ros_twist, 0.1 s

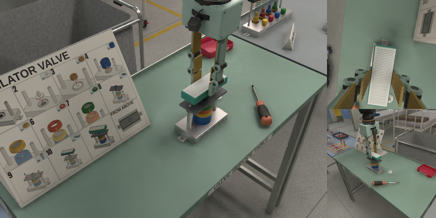R 839 437 164, 0 0 -100, 100 0 0, 48. Camera 379 1066 736, 53 -54 -66, -71 -70 0

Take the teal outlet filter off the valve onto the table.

twist: {linear: {x: -0.001, y: 0.000, z: 0.024}, angular: {x: 0.00, y: 0.00, z: 0.00}}
gripper: {position: 0.039}
